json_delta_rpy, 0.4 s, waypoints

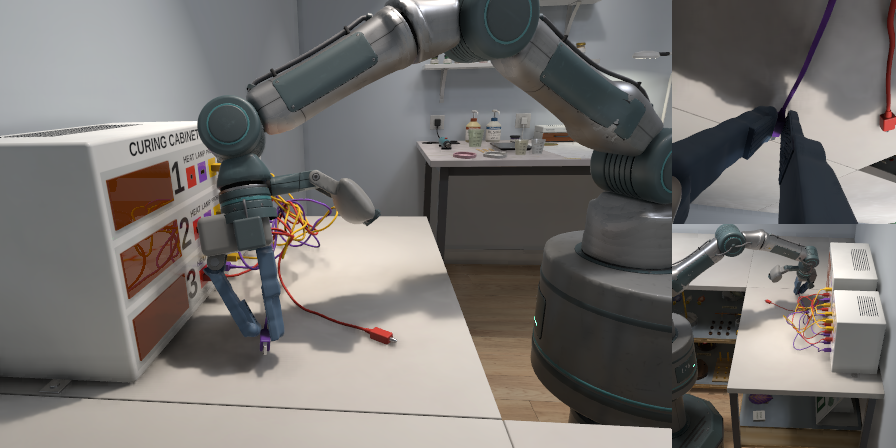R 454 543 40, -31 23 -92, -78 -62 11, 9. Base. Camera 164 904 314, 45 -84 -30, -88 -47 -3

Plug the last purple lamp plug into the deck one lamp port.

{"arm": {"position": {"x": 13.9, "y": -11.9, "z": 46.1}, "rotation": {"roll": 4.5, "pitch": -7.2, "yaw": -9.6}, "grip": 0.00}, "base": {"forward": 0.2, "left": 0.1, "turn_left": 0.0}}
